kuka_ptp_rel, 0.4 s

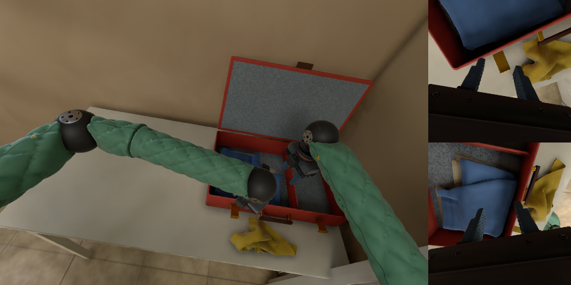R joints 98 65 -93 93 -87 94 -95, 801 -523 229, 0 0 -100, -84 -54 0, 50. L joints 90 -10 -90 82 76 -92 64, 677 -389 170, 24 3 -97, -46 -88 -14, 50. Torso joints 605. Base. Camera 357 -304 799, 64 10 -76, 30 -95 12

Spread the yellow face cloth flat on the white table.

R: PTP_REL {A1 0.46, A2 -0.31, A3 0.72, A4 -0.83, A5 0.46, A6 1.20, A7 -9.48}
L: PTP_REL {A1 0.12, A2 -4.35, A3 -1.94, A4 -0.92, A5 -4.94, A6 -0.51, A7 17.98}
